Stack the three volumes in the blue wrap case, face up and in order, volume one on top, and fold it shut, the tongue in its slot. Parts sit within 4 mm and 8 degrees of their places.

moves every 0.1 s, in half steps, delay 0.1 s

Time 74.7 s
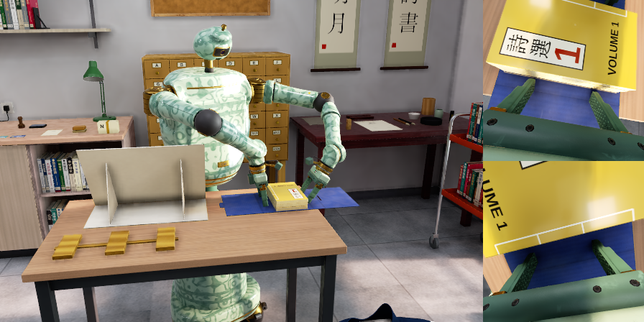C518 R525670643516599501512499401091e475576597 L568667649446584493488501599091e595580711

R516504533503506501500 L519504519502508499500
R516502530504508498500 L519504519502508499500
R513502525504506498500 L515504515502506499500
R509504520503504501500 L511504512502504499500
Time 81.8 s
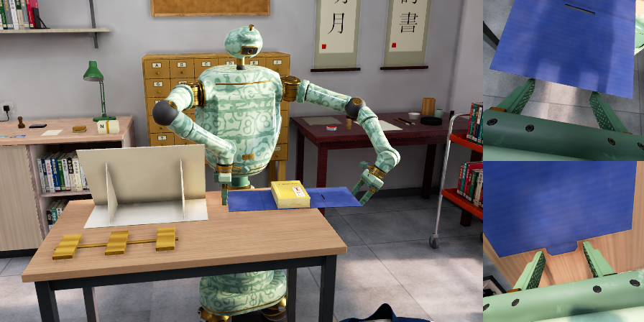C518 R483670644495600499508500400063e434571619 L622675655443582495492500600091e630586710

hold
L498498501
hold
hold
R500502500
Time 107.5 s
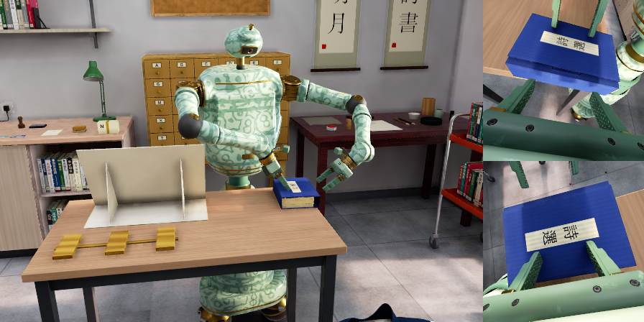C518 R549656650554584505510500400074e456585621 L585656653423563492490500600091e633585719

R501510502
hold
hold
R501506502 L500508500500500496500e501494493
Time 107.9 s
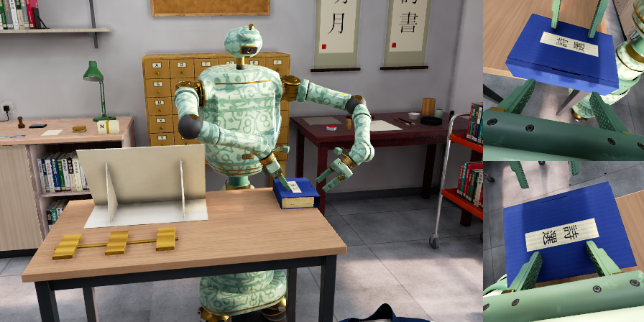C518 R549657650555584505510499400074e456585621 L584656653423563492490500600091e633585719

R498500501 L497518499501500490500
R496490500 L492528498503500485500
R491478500503500501504 L488534500503500480500
R478464498502500499500 L485530501502500483500
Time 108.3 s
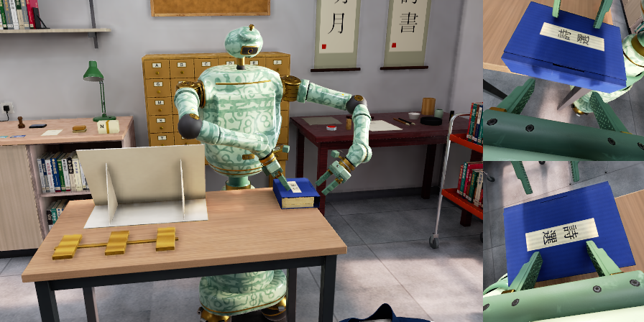C518 R548655650554584505510500400078e455584621 L583662653430571494490500600091e632584716

R466456496501500497506 L485522501500500487500
R450450496501500497500 L488514500500500491500
R440446494500500496504 L493508499501500493500
R440448494500500496500e427460496 L496504500
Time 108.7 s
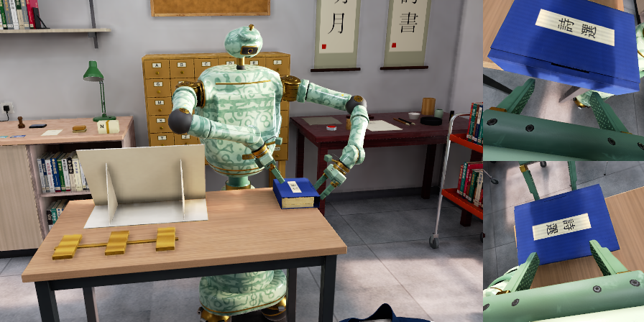C518 R538645648556583505509500400088e443578619 L581666652435576494490500600091e632584714

R445454496500500496500e436460501
R461466499501500497500e452474504
R475478500
R488490500
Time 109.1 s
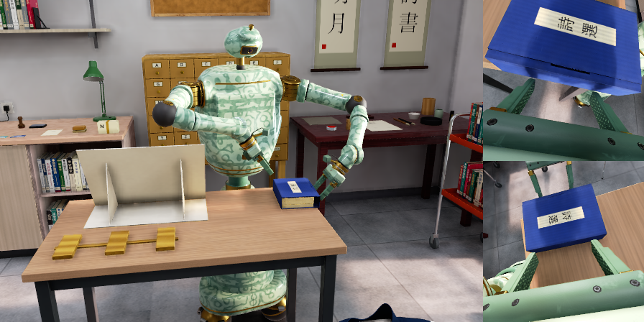C518 R530637648558581506509500400088e434572619 L581666653436576494491500600091e632584714

R497496499500500500503
hold
hold
hold
R498500501
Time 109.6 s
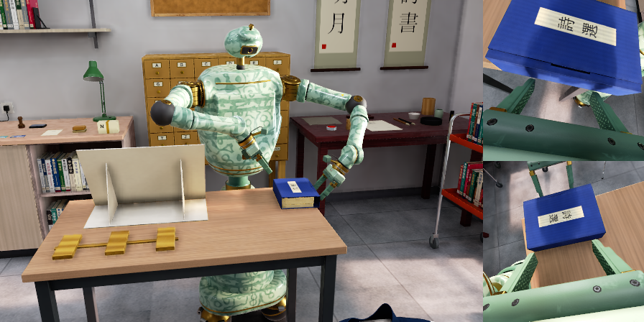C518 R529637648558581506509500400091e432571620 L581666652436576494491500600091e632584714

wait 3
L498500501
L494500501
L491498500
L488498500
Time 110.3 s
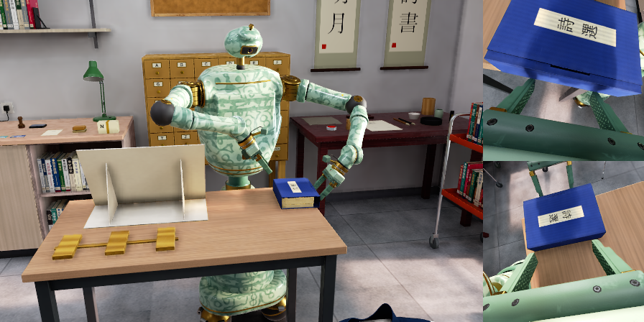C518 R529637648558581506509500400091e432572620 L580666652436576494491500600091e632584714

L484500495
L479500495
L477498495
L476498493
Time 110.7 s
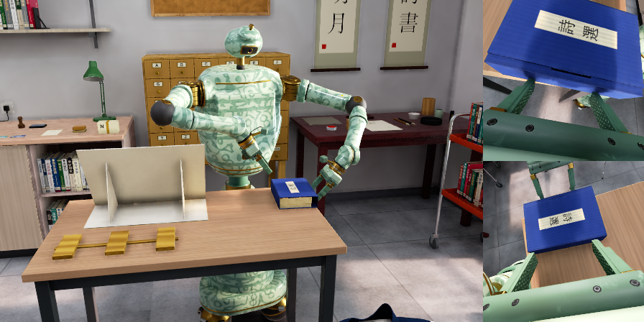C518 R529637648558581506509500400091e432572620 L577666652436576494491500600091e631585713

L475500491
L477500492
L477498492
L476498493
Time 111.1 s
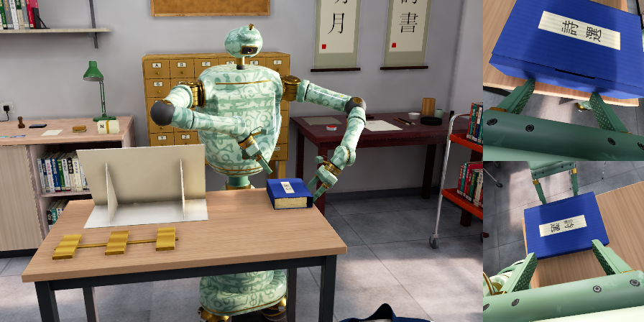C518 R529637648558581506509500400091e432572620 L571666650436576494491500600091e630585709

L476498493
L478500494
L481500494
L486500496
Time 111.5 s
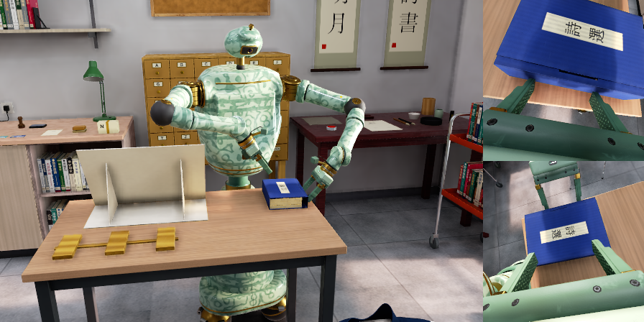C518 R529637648558581506509500400091e432572620 L567666648436576494491500600091e628586707

L497496499
L507492501
L519482501
L529468503
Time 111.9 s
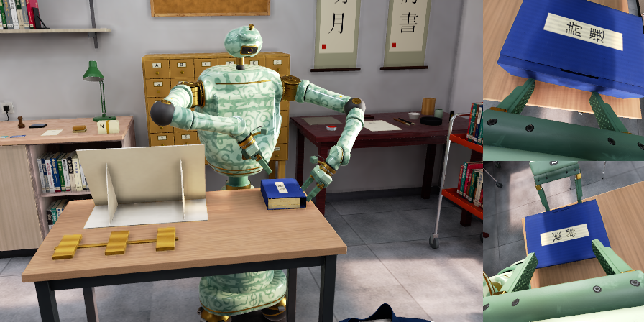C518 R529637648558581506509500400091e432572620 L568664648436576494491500600091e629585707

L537450505499500503500
L541438505
L543434504500500504500
L540436503
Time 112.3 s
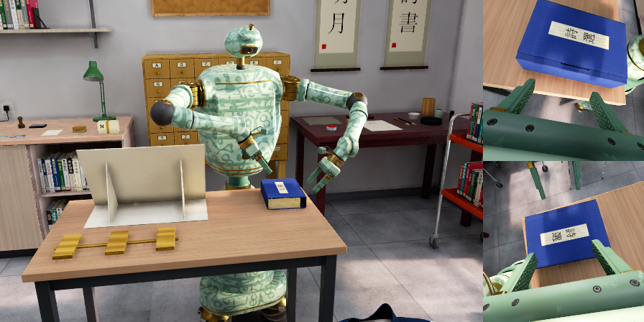C518 R529637648558581506509500400091e432572620 L576652649434575493490500600091e633579714

L531450503
L520468503501502502500e506482511
L510484501e502488499
hold
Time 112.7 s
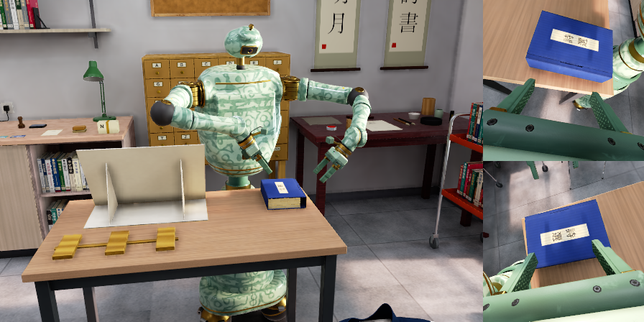C518 R529637648558581506509500400091e432572620 L581645649433574494491500600091e634575717

hold
hold
hold
hold
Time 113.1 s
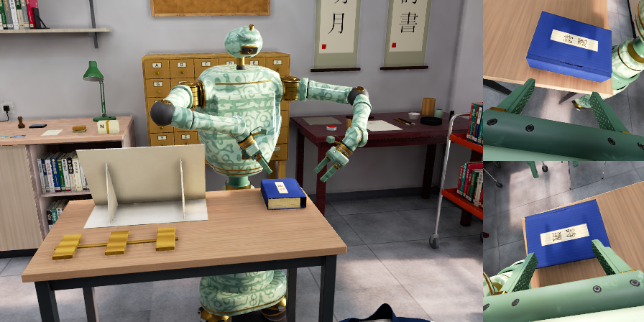C518 R529637648558581506509500400091e432572620 L581645649433574494491500600091e634575716

hold
hold
hold
hold
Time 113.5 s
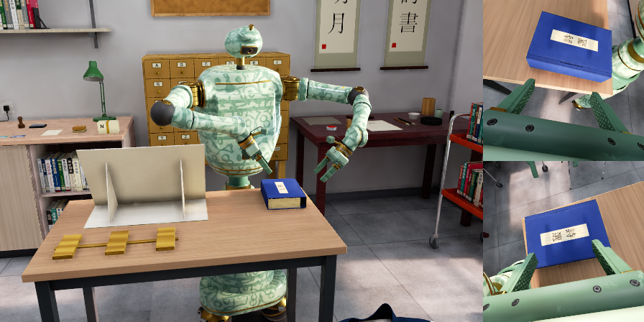C518 R529637648558581506509500400091e432572620 L581645649433574494491500600091e634575716

done
